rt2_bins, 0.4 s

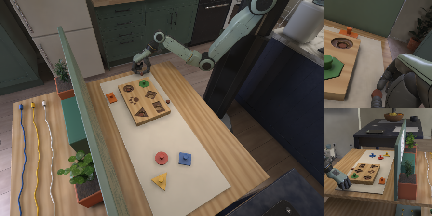R 416 -468 15, 19 18 -97, 67 -74 0, 8, tips 22 35 129, 24 72 132, 8 52 89, -14 48 79. Base. Camera 1073 103 748, -54 -32 -78, -57 82 6

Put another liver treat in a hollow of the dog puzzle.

0 144 149 165 128 128 106 255 128 129 127 129 127 127 128 128 124 128 128 125 128 128 128
